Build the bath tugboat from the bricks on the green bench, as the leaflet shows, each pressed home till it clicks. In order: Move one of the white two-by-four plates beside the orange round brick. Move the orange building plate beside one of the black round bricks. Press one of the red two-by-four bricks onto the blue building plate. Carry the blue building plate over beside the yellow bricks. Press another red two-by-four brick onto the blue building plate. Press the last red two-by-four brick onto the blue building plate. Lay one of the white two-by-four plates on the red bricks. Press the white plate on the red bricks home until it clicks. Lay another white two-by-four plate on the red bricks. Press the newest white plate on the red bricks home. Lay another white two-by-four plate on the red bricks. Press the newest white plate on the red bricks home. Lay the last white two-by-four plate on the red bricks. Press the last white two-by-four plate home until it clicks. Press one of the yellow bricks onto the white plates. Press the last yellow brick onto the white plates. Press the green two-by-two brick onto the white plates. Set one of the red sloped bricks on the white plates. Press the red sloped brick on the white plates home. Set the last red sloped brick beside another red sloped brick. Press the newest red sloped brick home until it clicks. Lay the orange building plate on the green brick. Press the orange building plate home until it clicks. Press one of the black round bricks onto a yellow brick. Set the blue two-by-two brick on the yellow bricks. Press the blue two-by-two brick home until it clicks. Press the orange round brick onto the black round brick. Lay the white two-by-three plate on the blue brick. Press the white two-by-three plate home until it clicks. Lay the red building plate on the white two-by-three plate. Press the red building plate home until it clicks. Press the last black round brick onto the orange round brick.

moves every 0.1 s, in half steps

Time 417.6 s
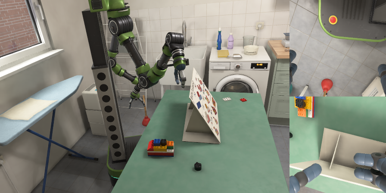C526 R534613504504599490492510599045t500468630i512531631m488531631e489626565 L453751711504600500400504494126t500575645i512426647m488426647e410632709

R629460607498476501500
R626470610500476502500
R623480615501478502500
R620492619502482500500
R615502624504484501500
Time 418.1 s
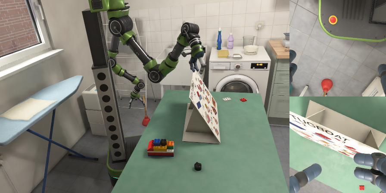C526 R561608527503599490476510597045t500468630i512531631m488531631e504621574 L453751711504600500400504494126t500575645i512426647m488426647e410632709

R607514628504488501500
R601524631506490501500
R593538635506494501500
R585550637508496502500
R572562638508500502500
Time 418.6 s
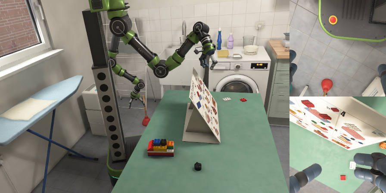C526 R581616556502600494471506595045t500468630i512531631m488531631e512619588 L453751711504600500400504494126t500575645i512426647m488426647e410632709

R562572636508504500500
R548586635508508500500
R537596630508512500500
R524610625508516502500
R511618618506518501500
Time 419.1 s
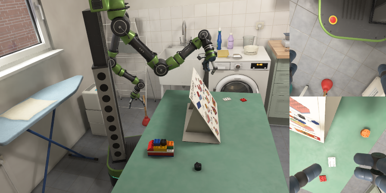C526 R591636584500600499478501598045t500468630i512531631m488531631e511621600 L453751711504600500400504494126t500575645i512426647m488426647e410632709

R497628608504522501500
R483634599504526501500
R468640585502532500500
R458642572500532500500
R457632551498528500500
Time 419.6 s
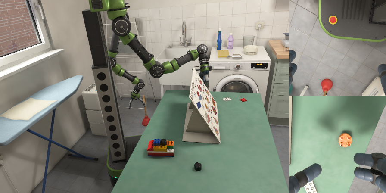C526 R586665603499600500499500600045t500468630i512531631m488531631e503626608 L453751711504600500400504494126t500575645i512426647m488426647e410632709

R465612533499522498500
R478574515
R488536507
hold
R498500500
hold
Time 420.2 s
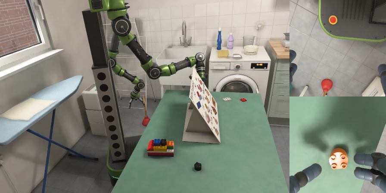C526 R583677606500600500506500600045t500468630i512531631m488531631e499629609 L453751711504600500400504494126t500575645i512426647m488426647e410632709

hold
R498498500
R498500500
R498514500500502502500
R498528500
R498532500
R498526500500502500500
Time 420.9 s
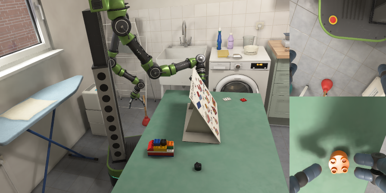C526 R583681606499600500507500600045t500468630i512531631m488531631e499628609 L453751711504600500400504494126t500575645i512426647m488426647e410632709

hold
R496506499
hold
hold
hold
Rt500504500i500496500m500496500
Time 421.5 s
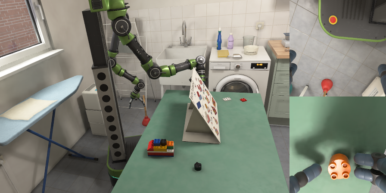C526 R582683606499600500508500600045t500468630i512531631m488531631e499628609 L453751711504600500400504494126t500575645i512426647m488426647e410632709

Rt500512500i500488500m500488500
Rt500512500i500488500m500488500
Rt500512500i500488500m500488500
Rt500501499i500499499m500499499
Rt500505496i500498497m500497497
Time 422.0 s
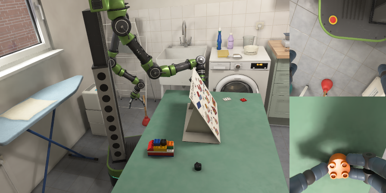C526 R582683606499600500508500600025t500478631i512520632m488521632e499628609 L453751711504600500400504494126t500575645i512426647m488426647e410632709

Rt500509493i500494495m500493495
Rt500508495i500495497m500494497
R500492500t500508497i500494498m500493497
R507464496500496498500t500507498
R516428485499492498500
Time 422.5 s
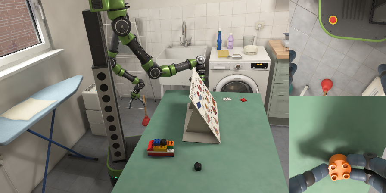C526 R583682606500600500507500600023t500480628i512521630m488521630e499628609 L453751711504600500400504494126t500575645i512426647m488426647e410632709

R531394466497486497500m500492497
R542374446492482498500
R544364428492482498500
R537362414490484500500
R523366403490488500500
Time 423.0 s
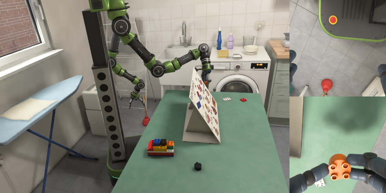C526 R591656594502600496496504600023t500480628i512521630m488521631e506624606 L453751711504600500400504494126t500575645i512426647m488426647e410632709

R509374393490490500500i500493497
R495380384492494500500
R484388377493498503500t500508496m500491496
R471396372493502503500t500507497m500492497
R461404368493504504500m500492496
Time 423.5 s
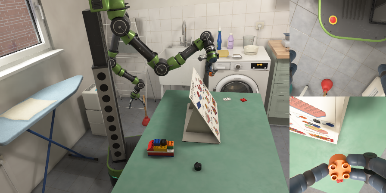C526 R590631570501600490492510599023t500480628i512521630m488521631e513619597 L453751711504600500400504494126t500575645i512426647m488426647e410632709

R447412366493506504500
R437420366495506505500
R427430366497508503500
R419438366497510503500t500508497m500491496
R412448368497510503500t500506497m500492496
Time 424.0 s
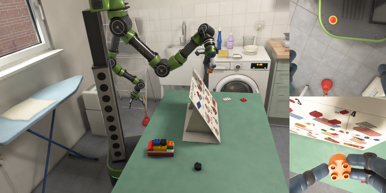C526 R578615541498599488496512599023t500480628i512520630m488521631e514617584 L453751711504600500400504494126t500575645i512426647m488426647e410632709

R405456371499512506500t500507497
R397466373499512506500t500506497
R392472374499512506500
R385484376501512506500
R383492380501512506500
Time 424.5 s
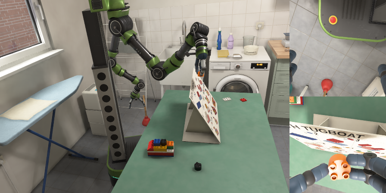C526 R557608514493599488504513599023t500480628i512520630m488521630e509616569 L453751711504600500400504494126t500575645i512426647m488426647e410632709

R380502383503512505500
R379512387503512505500
R378524389503510505500
R377536393503510505500
R381552396505508503500t500507497
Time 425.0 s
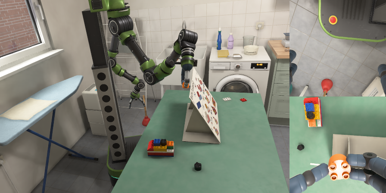C526 R532612489489599491512510599023t500480628i512520630m488521630e497617557 L453751711504600500400504494126t500575645i512426647m488426647e410632709

R384564401506508501500t500508497i500492497m500491496
R391582406509506498500t500507497i500493497
R399598414509504496500t500508497i500492497
R411614423510504492500t500510496i500492496m500490495
R423630433511502488500t500510495i500491496m500489495
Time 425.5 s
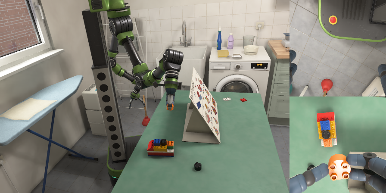C526 R509630469489599499516503599023t500480628i512520630m488521630e483620551 L453751711504600500400504494126t500575645i512426647m488426647e410632709

R439642444512502484500
R452648458512502482500
R469642474510502486500
R482622488505502489500
R493580496502500492500
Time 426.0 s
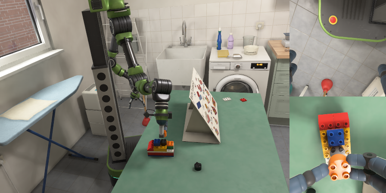C526 R500659460499600508518492598023t500480628i512520630m488521630e474623551 L453751711504600500400504494126t500575645i512426647m488426647e410632709

hold
R500510502499500498500
Rt500506498i500494497m500492496
hold
hold
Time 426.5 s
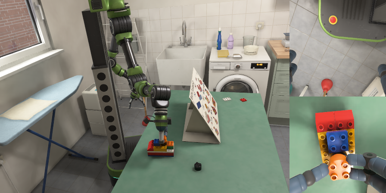C526 R500665460501600508518492598023t500480629i512520630m488521630e473624552 L453751711504600500400504494126t500575645i512426647m488426647e410632709

R501496506498500500500t500506498
R500494508496498501500
hold
R499498506
R499502504
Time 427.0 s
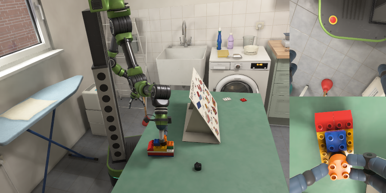C526 R500664460501600506517494598024t500479629i512520630m488521630e473625554 L453751711504600500400504494126t500575645i512426647m488426647e410632709

R500504502
R500506502
R498506501
Rt500507497
Rt500508496i500493496m500491495
